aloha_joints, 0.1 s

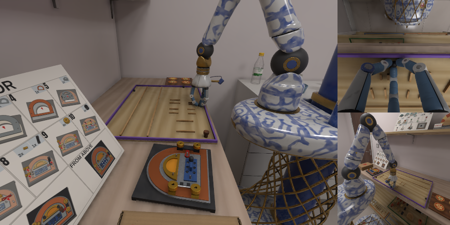R joints 19 21 -10 136 9 24 -97, 343 -148 22, 1 0 -100, 49 87 0, 11, tips 0 -13 147, 12 7 147, -12 7 147. Torso joints 550. Base. Camera 451 669 348, 5 -90 -42, -100 -6 1
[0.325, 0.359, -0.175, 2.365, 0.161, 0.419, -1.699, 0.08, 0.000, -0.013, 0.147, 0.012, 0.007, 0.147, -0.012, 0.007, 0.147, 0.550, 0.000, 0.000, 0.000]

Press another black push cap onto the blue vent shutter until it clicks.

[0.315, 0.326, -0.186, 2.363, 0.146, 0.453, -1.685, 0.00, 0.000, -0.011, 0.147, 0.009, 0.005, 0.146, -0.008, 0.005, 0.146, 0.550, 0.000, 0.000, 0.000]
